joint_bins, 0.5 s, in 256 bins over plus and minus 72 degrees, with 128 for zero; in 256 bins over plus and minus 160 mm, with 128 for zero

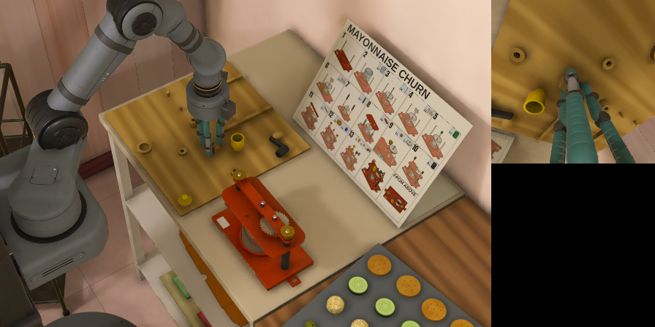R joints -53 57 37 112 -9 35 87, 504 100 842, 0 0 -100, -98 18 0, 30. Torso joints 735. Base. Camera -110 -977 2265, 35 53 -77, 83 -55 0

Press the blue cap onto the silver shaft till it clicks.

128 128 128 128 128 128 128 23 128 128 128 128
